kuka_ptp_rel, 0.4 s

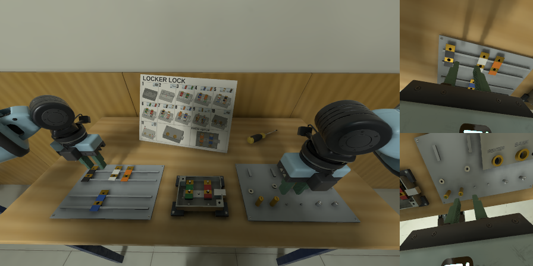R joints 135 59 -98 131 100 -89 71, 383 -241 103, 0 0 -100, 1 -100 0, 29. L joints 119 64 -88 106 91 -92 41, 487 357 67, -1 0 -100, 0 -100 0, 34. Torso joints 383. Base. Head 0 40. Camera 208 0 445, 77 0 -64, 0 -100 0

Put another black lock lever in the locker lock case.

L: PTP_REL {A1 -0.31, A2 3.23, A3 -2.32, A4 -3.58, A5 -1.25, A6 2.70, A7 -6.40}
